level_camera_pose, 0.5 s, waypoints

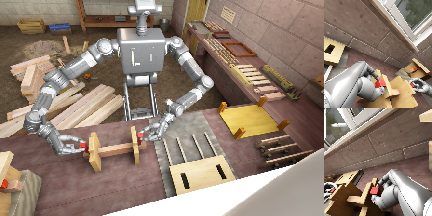R -303 640 333, 87 46 18, 20 2 -98, 9, tips 15 29 124, 16 60 125, 6 45 62, -10 43 56, -22 42 51. L -44 639 400, -94 26 -21, -24 -6 97, 8, tips 16 -29 124, 16 -61 125, 7 -45 63, -10 -43 56, -22 -42 51. Base. Camera 792, 6 73 68, 100 -8 0
R424660333587546518520502402009t500500500i500500500m500500500r500500500l500500500 L489660350406526479476494597008t500500500i500500500m500500500r500500500l500500500 B500500500

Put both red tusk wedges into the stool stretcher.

R426662334586546520522502402000t502518494i503482493m500500501 L488661350406526477475498597000t502481494i503517494
